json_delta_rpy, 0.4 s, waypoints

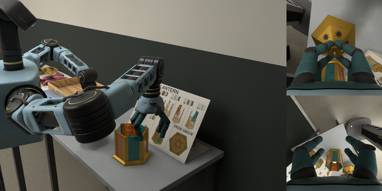R 427 -291 271, 0 0 -100, -98 18 0, 55, tips 18 -36 131, 19 36 131, -19 36 131, -19 -36 131. L 351 189 124, 1 -1 -100, 81 58 0, 1, tips 20 9 130, 19 -9 130, -19 -6 130, -19 9 130. Base. Camera 61 -1004 704, 40 84 -35, 90 -43 1

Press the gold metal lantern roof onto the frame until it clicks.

{"right": {"position": {"x": -0.1, "y": 0.1, "z": 0.1}, "grip": 0.50, "thumb": {"thumb_x": 0.0, "thumb_y": -0.2, "thumb_z": 0.0}, "index": {"index_x": 0.0, "index_y": 1.0, "index_z": -0.3}, "middle": {"middle_x": 0.0, "middle_y": 0.4, "middle_z": 0.0}, "ring": {"ring_x": 0.0, "ring_y": -0.4, "ring_z": 0.0}}, "left": {"position": {"x": 34.9, "y": -53.3, "z": 101.8}, "rotation": {"roll": 0.4, "pitch": 0.2, "yaw": 7.6}, "grip": 0.00, "thumb": {"thumb_x": -1.2, "thumb_y": -16.0, "thumb_z": -8.3}, "index": {"index_x": 0.0, "index_y": 26.9, "index_z": -15.9}, "middle": {"middle_x": 0.0, "middle_y": 24.8, "middle_z": -15.9}, "ring": {"ring_x": 0.0, "ring_y": -23.9, "ring_z": -14.0}}, "base": {"forward": 0.1, "left": -0.1, "turn_left": 0.0}}
